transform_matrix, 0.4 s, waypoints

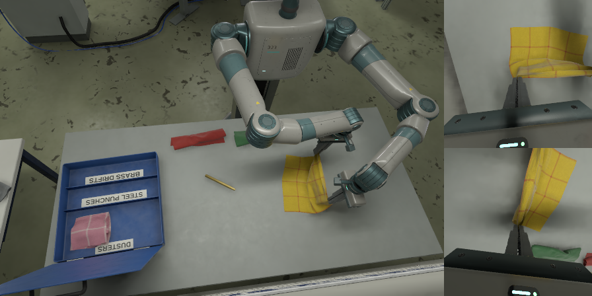R 461 145 977, -1 -11 -99, 0 -99 11, 3. L 685 144 977, 1 -11 -99, -100 0 -1, 2. Base. Camera 939 -376 2045, -45 8 -89, 12 99 4
right matrix: 1.000 -0.002 -0.011 0.461 -0.003 -0.994 -0.113 0.145 -0.011 0.113 -0.993 0.977; gripper: 0.003
left matrix: 0.002 -1.000 0.008 0.685 -0.993 -0.003 -0.115 0.144 0.115 -0.007 -0.993 0.977; gripper: 0.002
base: 0.000 0.000 0.000

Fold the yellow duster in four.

right matrix: 1.000 -0.003 -0.014 0.459 -0.004 -0.997 -0.080 0.176 -0.014 0.080 -0.997 0.947; gripper: 0.000
left matrix: 0.006 -1.000 0.016 0.689 -0.997 -0.008 -0.078 0.174 0.078 -0.016 -0.997 0.947; gripper: 0.000
